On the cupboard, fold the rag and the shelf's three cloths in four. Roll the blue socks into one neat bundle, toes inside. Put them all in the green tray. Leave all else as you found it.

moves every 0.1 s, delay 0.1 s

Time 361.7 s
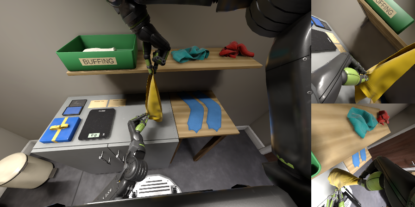C548 R497549336492597477590517541000t514538625i517551625m506545563r490543556l478542551e544498298 L487603323555511583583500445000t515461626i517447626m506457575r490460566l479461560e432630223

Lt501485494i502515494r500500497l501500497
Lm500500497r500500497
Lm500500497r500500497l501499497
Lm500500497r500500497
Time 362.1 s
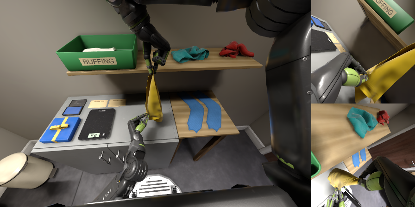C548 R497549336492597477590517541000t514538625i517551625m506545563r490543556l478542551e544498298 L487603323555511583583500445000t515460625i517449626m506456571r490460563l479461557e432630223

Lm500500497r500500497l500500498
Lm500500497r500500497l500500498
Lm500500497l500500498
Lm500500497r500499497l500499498
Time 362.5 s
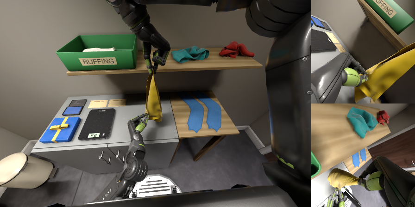C548 R497549336492597477590517541000t514538625i517551625m506545563r490543556l478542551e544498298 L487603323555511583583500445000t515459625i517449626m506456567r490460559l479460554e432630223

Lm500500497
Lm500499498l500499499
Lm500499498r499499499l500499499
L500499500m500499499
R502499498501499501500 L498498501500502500500r500498499l500499499
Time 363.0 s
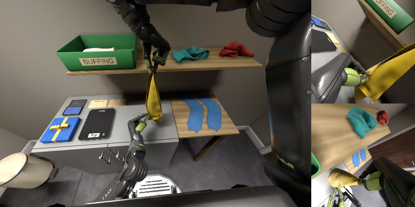C548 R497549336492597477590517541000t514538625i517551625m506545563r490543556l478542551e544498298 L487603323555511583583500445000t515459625i517449626m506456564r490459557l479459552e432630223

R504500498501497501500 L496497503499505501500
R506500498502495502500 L493496505499508502500
R506501498503493503500 L490495506498511502500
R507501497504492503500 L488494507497513502500e457487521
